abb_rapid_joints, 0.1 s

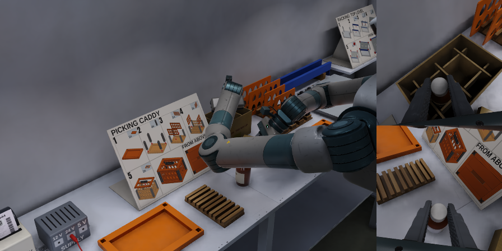R joints 59 25 -79 133 -146 80 52, 502 59 109, 45 49 -75, 74 -68 -1, 33. L joints 64 5 -67 79 -138 67 28, 762 -146 109, 50 -41 -76, -63 -78 1, 33. Torso joints 760. Base. Camera -241 1135 985, 60 -63 -49, -74 -67 -3
T_ROB_R: MoveAbsJ [59.1,25.2,-79.2,132.7,-146.3,80.2,52.3], vmax, fine, tool0;
T_ROB_R: g_MoveTo 32.8;
T_ROB_L: MoveAbsJ [63.7,5.4,-66.6,79.4,-138.4,66.5,27.7], vmax, fine, tool0;
T_ROB_L: g_MoveTo 32.8;
Set_torso [759.9];
Set_base [0.0,0.0,0.0];

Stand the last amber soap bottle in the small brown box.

T_ROB_R: MoveAbsJ [59.1,25.1,-79.3,132.6,-146.3,80.4,52.2], vmax, fine, tool0;
T_ROB_R: g_MoveTo 22.9;
T_ROB_L: MoveAbsJ [63.7,5.2,-66.6,79.1,-138.3,66.5,27.7], vmax, fine, tool0;
T_ROB_L: g_MoveTo 45.8;
